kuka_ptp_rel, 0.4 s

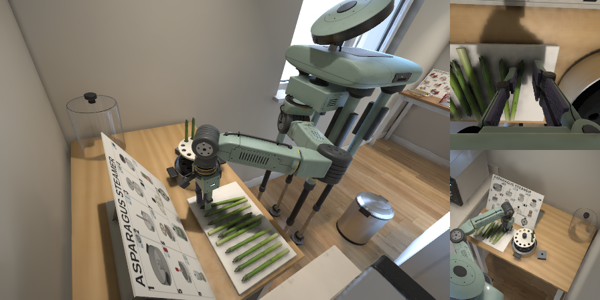R joints -66 99 83 96 -101 -99 144, 712 151 879, -6 0 -100, 7 -100 0, 26. Torso joints 605. Base. Camera 925 543 1423, -45 -67 -59, -87 47 12

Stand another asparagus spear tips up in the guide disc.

PTP_REL {A1 -0.39, A2 -0.57, A3 0.25, A4 -0.02, A5 0.62, A6 0.16, A7 0.51}
